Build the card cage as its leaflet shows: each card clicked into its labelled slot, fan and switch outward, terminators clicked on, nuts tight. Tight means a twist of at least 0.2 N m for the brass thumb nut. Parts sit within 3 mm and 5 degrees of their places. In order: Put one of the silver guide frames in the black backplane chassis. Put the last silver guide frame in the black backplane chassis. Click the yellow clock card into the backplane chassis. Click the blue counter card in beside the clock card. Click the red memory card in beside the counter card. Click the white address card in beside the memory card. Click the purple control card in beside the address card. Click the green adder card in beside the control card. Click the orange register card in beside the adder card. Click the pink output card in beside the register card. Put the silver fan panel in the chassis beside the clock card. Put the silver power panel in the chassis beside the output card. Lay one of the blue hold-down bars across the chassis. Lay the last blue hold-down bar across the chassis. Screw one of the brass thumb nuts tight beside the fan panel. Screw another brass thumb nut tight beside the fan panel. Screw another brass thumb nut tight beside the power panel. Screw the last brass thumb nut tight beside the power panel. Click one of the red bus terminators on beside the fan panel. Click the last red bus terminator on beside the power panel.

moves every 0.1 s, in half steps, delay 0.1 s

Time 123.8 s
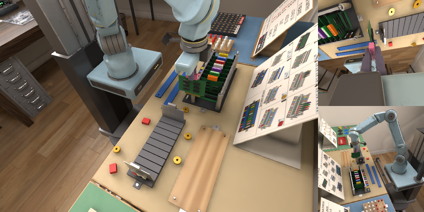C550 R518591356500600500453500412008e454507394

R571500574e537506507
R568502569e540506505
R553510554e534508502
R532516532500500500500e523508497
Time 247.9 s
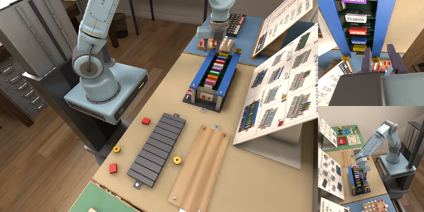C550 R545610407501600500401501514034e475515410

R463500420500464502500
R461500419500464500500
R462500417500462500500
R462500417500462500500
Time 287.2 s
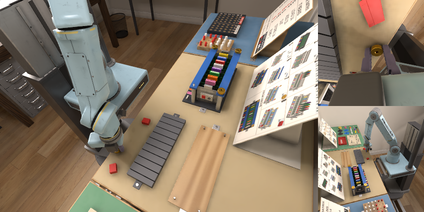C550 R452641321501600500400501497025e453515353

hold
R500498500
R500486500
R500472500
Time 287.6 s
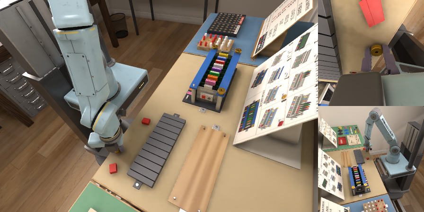C550 R452640321501600500400501497024e453514355

R503464503500492500500
R511464507500482500500
R525468516500462500500
R537476527500440500500
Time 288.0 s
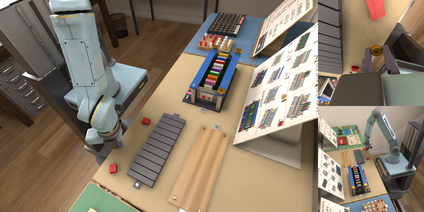C550 R453633322501600500400501490024e452511361

R549478536500422500500
R558474542500408500500
R561472545500404500500
R564470544500402500500
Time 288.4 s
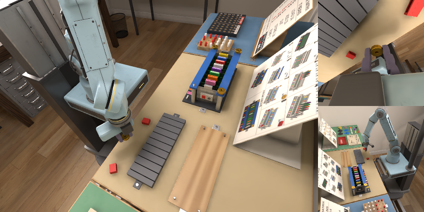C550 R463628329501600501421501438024e450507369

R562470543502400500500
R559472545502402500500
R560472543500404498500
R561472545500402498500
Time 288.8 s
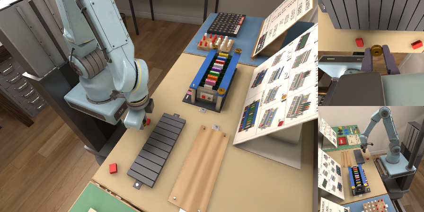C550 R478621340500600501495501400024e446504377

R562472543500402500500
R562472543500402500500
R561472545500402500500
R559472545500402500500
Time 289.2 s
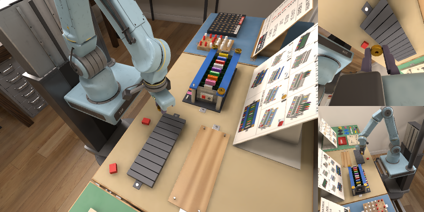C550 R490615348499600501557501418024e446503379

R562476543500402498500
R562482543500402498500
R562492543500402500500e529508501
R560498543500402500500
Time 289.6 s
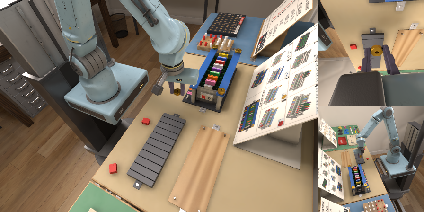C550 R503610358499600500598501479024e448503380

R556500540502410500500
R548500534502422500500
R533502524500446500500
R519502515500468500500
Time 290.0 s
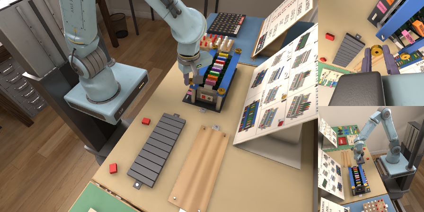C550 R516610367499600500587501550024e456506378

R510500509500484498500
hold
R498498500500500500500
hold
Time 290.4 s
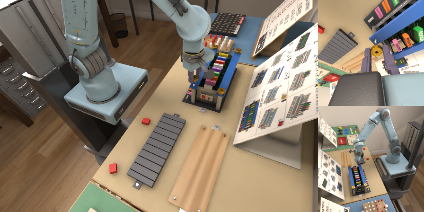C550 R518610369500600500581501558024e457507378

hold
hold
R500504500500494500500
R500508500500488500500
R502514500500480500500
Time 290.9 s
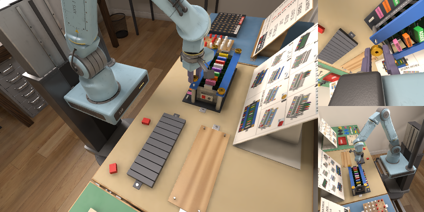C550 R518610369499600500580501560024e456507378

R502518500501474502500
R500520500501480502500
R500518498500490500500
R500516500
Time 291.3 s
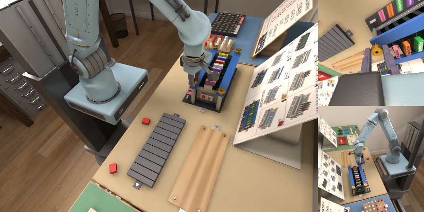C550 R518614368498600500569501572024e459509375

R500514500
R498508500
R498506500
hold
